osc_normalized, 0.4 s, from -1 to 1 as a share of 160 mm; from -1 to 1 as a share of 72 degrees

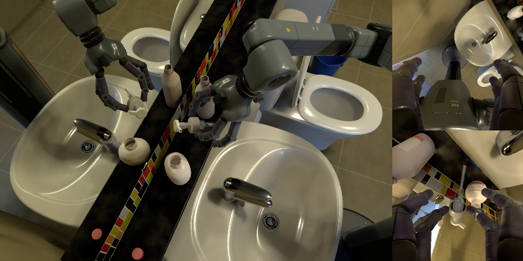R 510 -528 173, 51 -20 -83, 8 98 -19, 104, tips 22 -62 176, 22 62 176, -22 29 179, -22 -29 179. L 366 -52 523, 0 0 -100, 0 -100 0, 151, tips 22 88 176, 22 -88 176, -22 -88 176, -22 88 176. Camera 647 -156 856, -14 -46 -88, -93 37 -4

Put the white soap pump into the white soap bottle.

[0.142, 0.100, 0.175, -0.047, -0.290, 0.006, -0.38, 0.000, 0.000, 0.000, 0.000, 0.000, 0.000, 0.000, 0.000, 0.000, 0.000, 0.000, 0.000, 0.000, 0.000, 0.000, 0.000, 0.000, 0.000, -1.00, 0.000, 0.000, 0.000, 0.000, 0.000, 0.000, 0.000, 0.000, 0.000, 0.000, 0.000, 0.000]
